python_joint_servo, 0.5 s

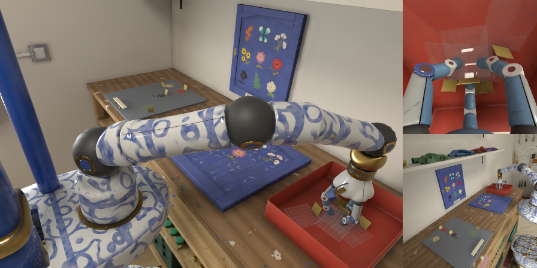R joints 51 64 40 55 -37 71 -72, 576 -341 35, 1 1 -100, 58 81 1, 28, tips 0 -22 146, 19 11 147, -19 11 146. Torso joints 494. Base. Camera -35 -514 593, 50 68 -53, 82 -57 3
arm.servo_j([0.887, 1.123, 0.702, 0.963, -0.649, 1.241, -1.250])
arm.gripper.move(0.028)
arm.move_thumb(0.000, -0.022, 0.146)
arm.move_index(0.019, 0.011, 0.147)
arm.move_middle(-0.019, 0.011, 0.146)
torso.move(0.494)
base.move(0.000, 0.000, 0.000)

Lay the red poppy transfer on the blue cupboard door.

arm.servo_j([0.861, 1.026, 0.719, 0.834, -0.592, 1.437, -1.301])
arm.move_thumb(0.000, -0.021, 0.146)
